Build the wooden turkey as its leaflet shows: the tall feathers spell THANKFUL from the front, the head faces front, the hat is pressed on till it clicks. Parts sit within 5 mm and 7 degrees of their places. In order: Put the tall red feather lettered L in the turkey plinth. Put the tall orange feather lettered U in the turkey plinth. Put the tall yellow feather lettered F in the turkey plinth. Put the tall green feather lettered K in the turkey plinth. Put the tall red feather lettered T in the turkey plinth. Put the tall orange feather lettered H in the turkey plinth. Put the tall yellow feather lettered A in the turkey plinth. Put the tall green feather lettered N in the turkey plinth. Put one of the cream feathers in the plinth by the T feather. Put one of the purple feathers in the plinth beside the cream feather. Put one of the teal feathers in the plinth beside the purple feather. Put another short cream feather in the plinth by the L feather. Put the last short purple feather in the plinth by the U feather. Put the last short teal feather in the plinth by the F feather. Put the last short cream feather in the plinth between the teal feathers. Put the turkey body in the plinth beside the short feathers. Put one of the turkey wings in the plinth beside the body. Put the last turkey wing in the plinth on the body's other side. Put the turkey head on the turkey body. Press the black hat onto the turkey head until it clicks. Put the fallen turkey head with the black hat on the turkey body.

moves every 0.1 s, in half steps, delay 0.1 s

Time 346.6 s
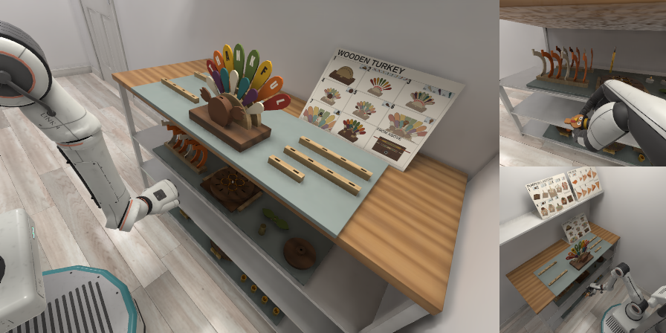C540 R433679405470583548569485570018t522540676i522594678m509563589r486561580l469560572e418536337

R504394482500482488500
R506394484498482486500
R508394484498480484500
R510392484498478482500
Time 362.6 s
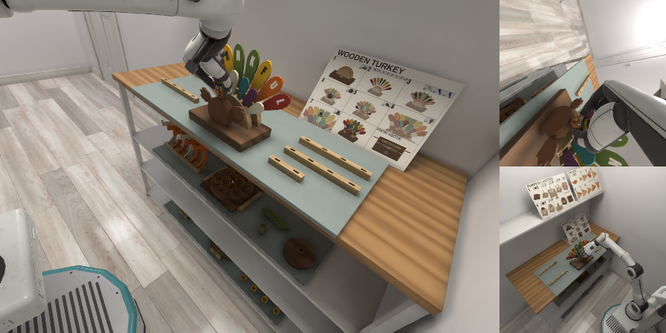C540 R490566416540581543422506563021t521537676i521597678m509563589r486561580l469560572e403518318

Rt501487500i500512500m500498510r500500505l501497507
Rm500497511r500498505l501498505
Rm500500509r500497509l501498508
Rm499501507l501499506
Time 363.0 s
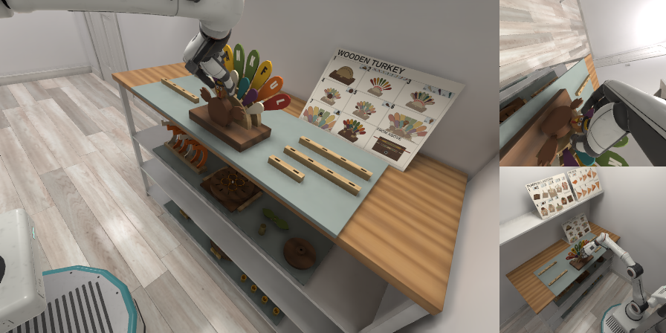C540 R490566416540581543422506563037t521526676i521608678m509561598r486560584l469557577e403518318

Rr500501505
Rr500500503
Rm500500501r500500503l501499502
Rr500499502
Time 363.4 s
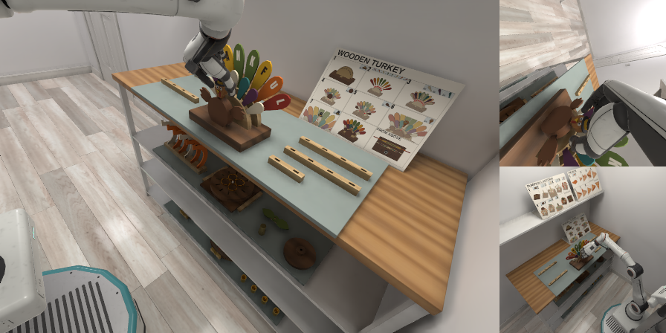C540 R490566416540581543422506563041t522524676i521609678m508562605r486558592l470556583e403518318

hold
hold
R492484492
R486470484
R482462478
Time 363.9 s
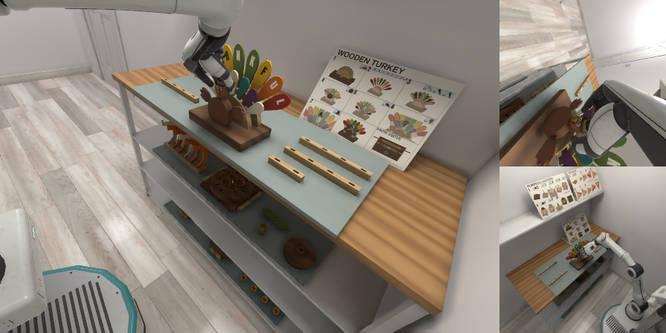C540 R489564415540581543422506563041t522524676i521609678m509562605r486558593l470555585e403518318

R482462476
R480458470502502502500
R480452462504506504500
R478446452506510506500
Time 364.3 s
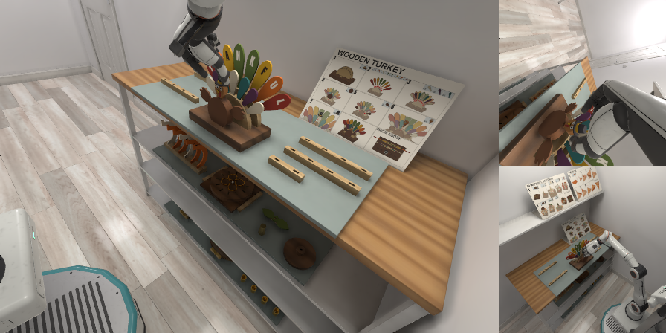C540 R485555410541580544423504564041t522524676i521609678m509562605r486558593l470555585e398515315

R480444444506514508500
R480444440506516510500
R482448444506514508500
R484458456504510506500
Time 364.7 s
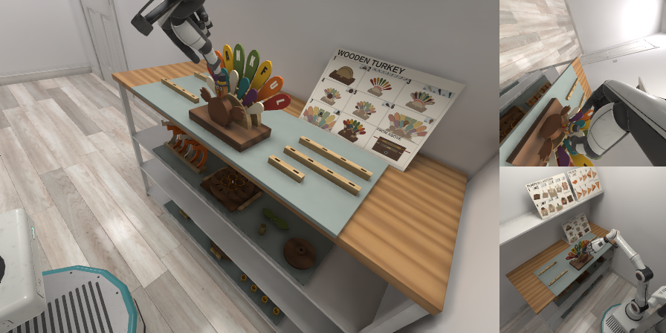C540 R480543398541580544430497571041t522524676i521609678m509562605r486558593l470555585e390511307

R490470468502508506500
R494486484
R498494494
R500498500500500500500
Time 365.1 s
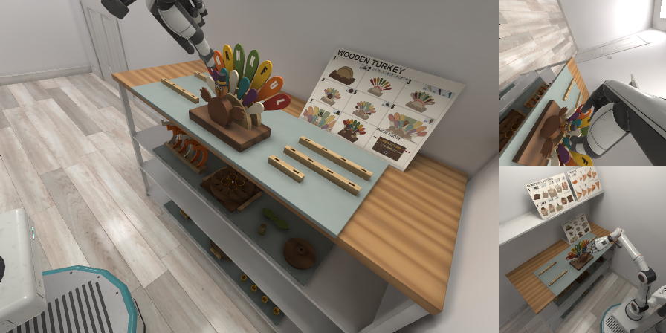C540 R478538392540581543434493575041t522524676i521609678m509562605r486558593l470555585e385510304

hold
hold
hold
hold
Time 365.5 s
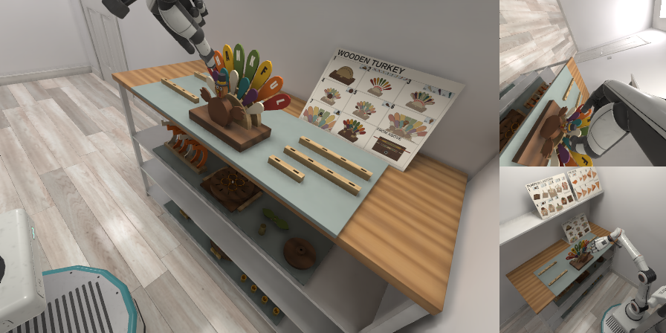C540 R479538393540581543434493575041t522524676i521609678m509562605r486558593l470555585e385510304

hold
hold
hold
hold
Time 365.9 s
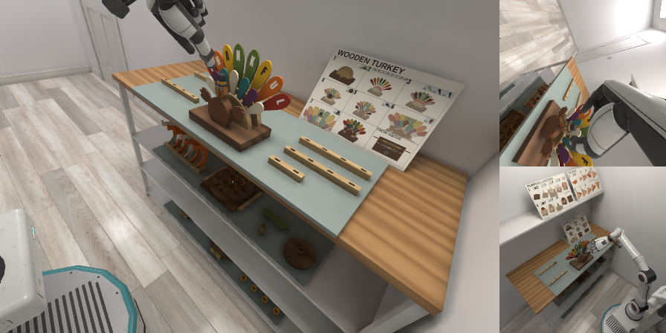C540 R479538393540581543434493575041t522524676i521609678m509562605r486558593l470555585e385510304

done
